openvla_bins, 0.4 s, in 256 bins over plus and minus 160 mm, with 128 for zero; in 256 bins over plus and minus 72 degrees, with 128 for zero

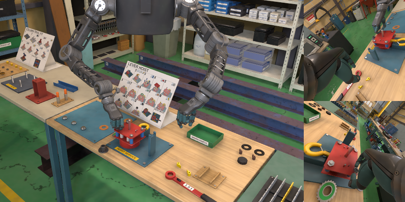R -179 141 1577, -3 89 46, 57 39 -72, 13, tips 18 27 106, 18 67 108, 6 43 72, -10 40 64. L 153 106 1384, -2 88 47, 93 -16 34, 17, tips 15 -25 125, 15 -70 125, 6 -43 74, -10 -40 66. Base. Camera 947, 2 -89 -46

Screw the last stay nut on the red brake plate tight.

128 129 127 129 77 101 33 128 128 128 128 128 128 128 128 129 128 128 129 128 128 128 128 128 128 44 128 128 128 128 128 128 128 128 128 128 128 128 128 128 128
